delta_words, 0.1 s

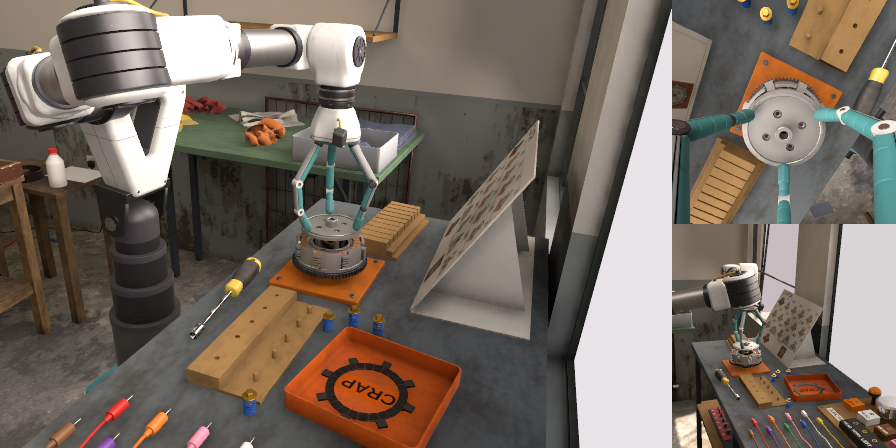R 9 367 869, 0 100 0, -90 0 43, 85, tips 0 -48 199, 42 24 199, -43 25 199. Base. Camera 482, 2 40 92, 100 -4 0

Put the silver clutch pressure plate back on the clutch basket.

R down 1 near 1 close 15t500517498i477486496m524486496 B500500500
